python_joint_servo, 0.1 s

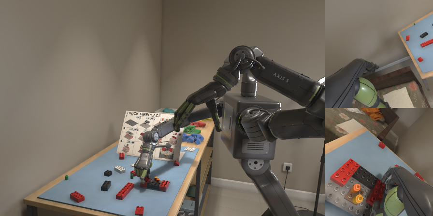R joints 62 36 -83 92 82 -47 -26, 464 -52 829, 1 -1 -100, 24 97 0, 30, tips 15 17 107, 16 79 107, 7 45 64, -10 42 58, -22 41 52. L joints 59 118 -19 123 115 -80 20, 274 404 1228, 0 0 -100, -100 0 0, 96, tips 15 12 123, 21 -106 124, 4 -106 125, -13 -107 122, -28 -104 102. Torso joints 439. Base. Camera 359 1125 1410, 3 -98 -18, -100 -3 3
right.servo_j([1.084, 0.625, -1.444, 1.613, 1.428, -0.824, -0.455])
right.gripper.move(0.030)
right.move_thumb(0.015, 0.017, 0.107)
right.move_index(0.016, 0.079, 0.107)
right.move_middle(0.007, 0.045, 0.064)
right.move_ring(-0.010, 0.042, 0.058)
right.move_little(-0.022, 0.041, 0.052)
left.servo_j([1.034, 2.067, -0.338, 2.143, 2.009, -1.405, 0.356])
left.gripper.move(0.096)
left.move_thumb(0.015, 0.012, 0.123)
left.move_index(0.021, -0.106, 0.124)
left.move_middle(0.004, -0.106, 0.125)
left.move_ring(-0.013, -0.107, 0.122)
left.move_little(-0.028, -0.104, 0.102)
torso.move(0.439)
base.move(0.000, 0.000, 0.000)

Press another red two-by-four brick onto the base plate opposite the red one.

right.servo_j([1.067, 0.607, -1.469, 1.582, 1.404, -0.832, -0.451])
right.gripper.move(0.015)
right.move_thumb(0.016, 0.019, 0.107)
right.move_index(0.016, 0.075, 0.108)
right.move_little(-0.021, 0.040, 0.053)
left.servo_j([1.024, 2.063, -0.328, 2.139, 2.007, -1.406, 0.359])
